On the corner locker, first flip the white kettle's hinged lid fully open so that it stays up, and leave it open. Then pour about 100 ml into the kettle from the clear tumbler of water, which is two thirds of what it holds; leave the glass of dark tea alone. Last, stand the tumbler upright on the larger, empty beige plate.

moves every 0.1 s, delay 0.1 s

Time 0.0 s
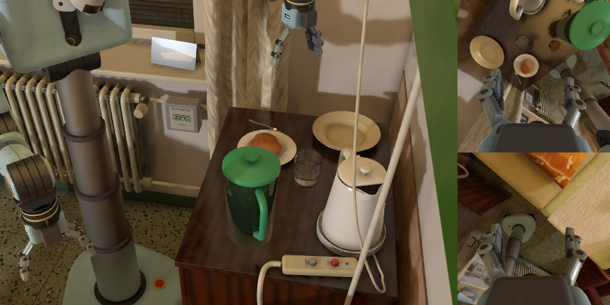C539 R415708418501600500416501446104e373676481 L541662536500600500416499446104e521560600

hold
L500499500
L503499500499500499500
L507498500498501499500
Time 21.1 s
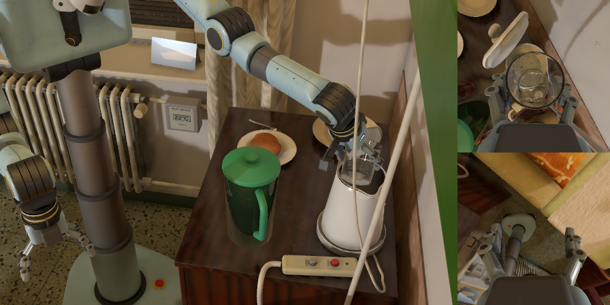C539 R415708418501600500416501446104e374676481 L576697481542587526569488429076e501638527

hold
L499498500
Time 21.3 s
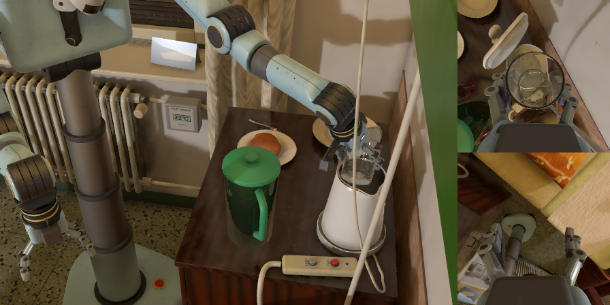C539 R415708418500600500416500446104e374676481 L577697481542587527569488429076e502636527

hold
hold
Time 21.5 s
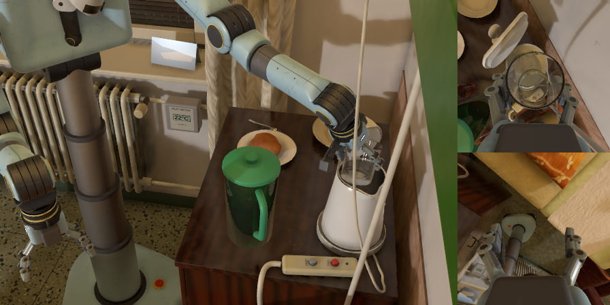C539 R415708418501600500416501446104e373676481 L576697481542587527569488429076e502636527

hold
hold
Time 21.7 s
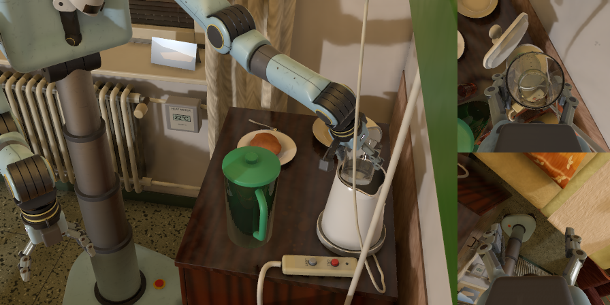C539 R415708418501600500416501446104e373676481 L576697482542587527569488429076e502636527

hold
hold
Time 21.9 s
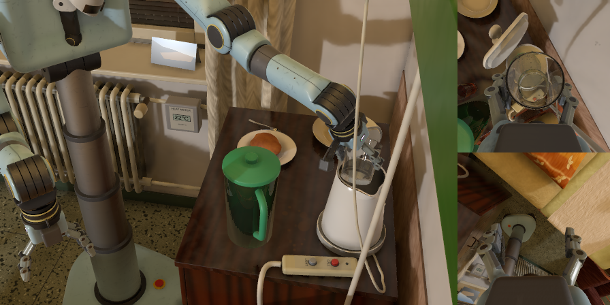C539 R415708418501600500416501446104e373676481 L576697482542587527569488429076e502636527

hold
hold
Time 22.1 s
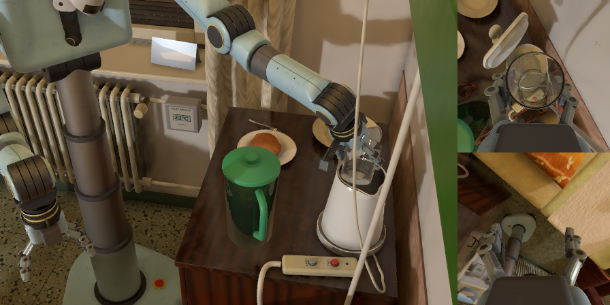C539 R415708418501600500416501446104e373676481 L576697482542587527569488429076e502636527

hold
hold
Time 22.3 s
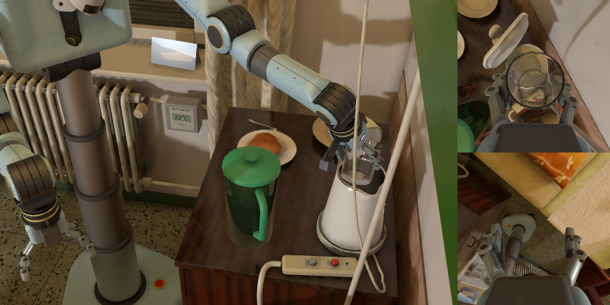C539 R415708418501600500416501446104e373676481 L576697482542587527569488429076e502636527

hold
hold
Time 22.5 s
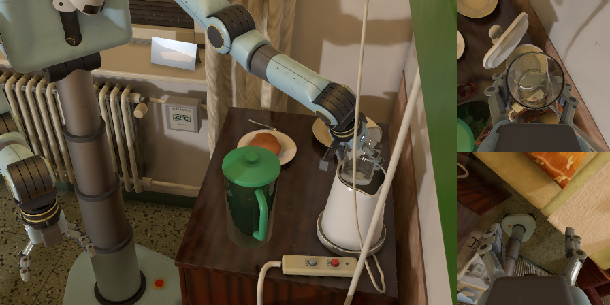C539 R415708418501600500416501446104e373676481 L576697482542587527569488429076e502636527

hold
hold
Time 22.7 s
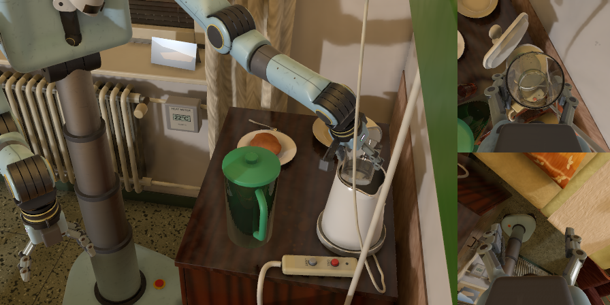C539 R415708418501600500416501446104e373676481 L576697482542587527569488429076e502636527

hold
hold
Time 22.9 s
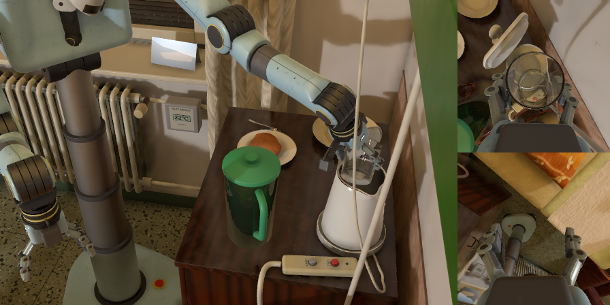C539 R415708418501600500416501446104e373676481 L576697482542587527569488429076e502636527

L502485498500502499500
L505470497501504498500
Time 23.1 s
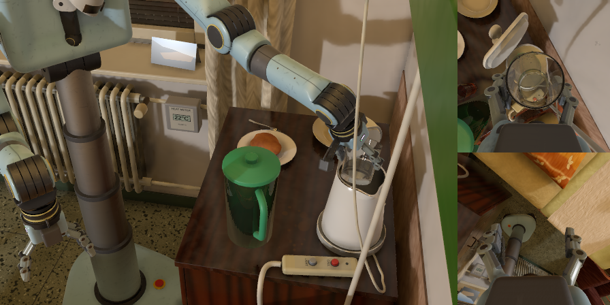C539 R415708418501600500416501446104e373676481 L576697482542587527569489429076e502636527

L508457501503506498500
L510452509504507497500
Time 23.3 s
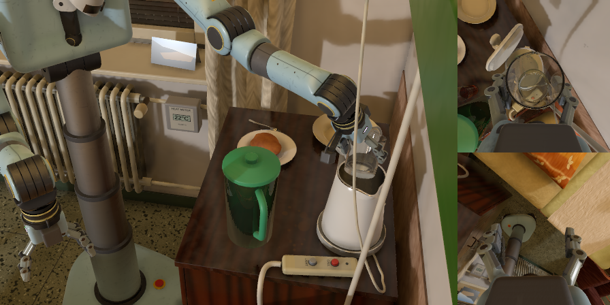C539 R415708418500600500416501446104e373676481 L578689481545586526566488426076e502637527

L512453522505506496500
L513459534506505496500
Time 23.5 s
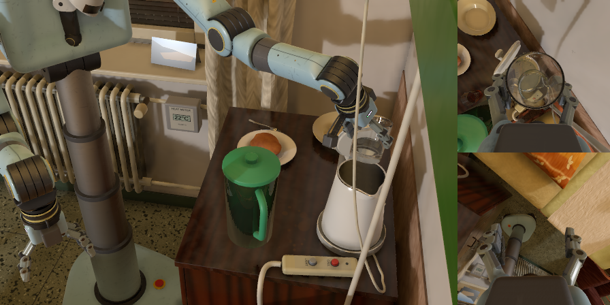C539 R415708418501600500416501446104e374676481 L581677485549583526561489421076e502641530

L513471544506504496500
L512483551506502496500
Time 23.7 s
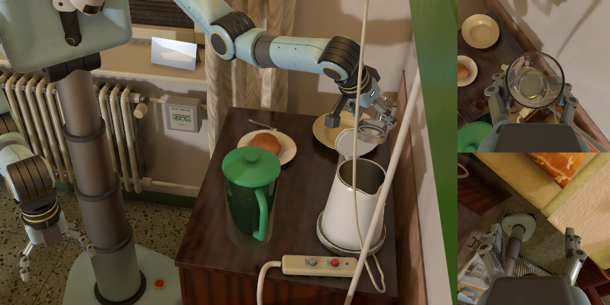C539 R415708418501600500416501446104e373676481 L583671491551581527558490419076e503643533

L511497554506501496500
L510506554505501496500
